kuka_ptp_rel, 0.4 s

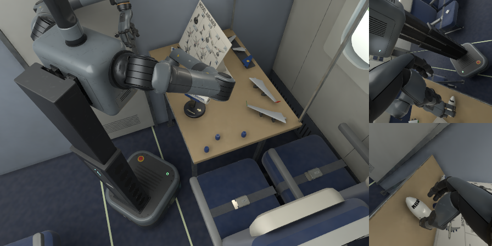R joints 41 53 -70 112 -156 48 -154, 456 -58 914, 24 -20 -95, 63 78 0, 58, tips 17 10 124, 27 84 125, 6 84 125, -13 40 67. L joints 42 65 -34 128 117 -93 -107, 394 115 1147, 19 -33 -92, 97 20 13, 56, tips 17 -11 124, 27 -83 125, 6 -83 124, -13 -40 67. Torso joints 814. Base. Camera -320 -660 1939, 44 33 -84, 52 -85 -6

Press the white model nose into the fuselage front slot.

R: PTP_REL {A1 -1.43, A2 -1.78, A3 -1.00, A4 -4.58, A5 -2.96, A6 -3.32, A7 0.73}
R: GRIP(57.3)
R: SET_thumb({thumb_x -0.1, thumb_y 1.6, thumb_z 0.0})
R: SET_index({index_x -0.1, index_y -1.1, index_z 0.0})
R: SET_middle({middle_x 0.0, middle_y -1.1, middle_z 0.0})
L: PTP_REL {A1 -0.05, A2 0.05, A3 0.03, A4 0.04, A5 0.02, A6 0.02, A7 -0.03}
